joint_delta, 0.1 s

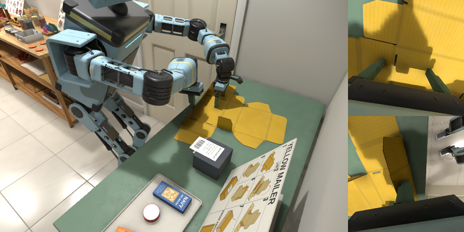R joints 113 15 -101 104 -105 81 12, 452 -16 59, 14 -3 -99, -97 19 -14, 0. L joints 109 23 -100 76 -94 75 -136, 573 130 15, 0 0 -100, -18 -98 0, 110. Torso joints 402. Base. Camera 625 -886 715, -23 74 -64, 96 29 0

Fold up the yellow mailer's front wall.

R469508509415556483404500 L488494493489496493487501 T499 B500500500
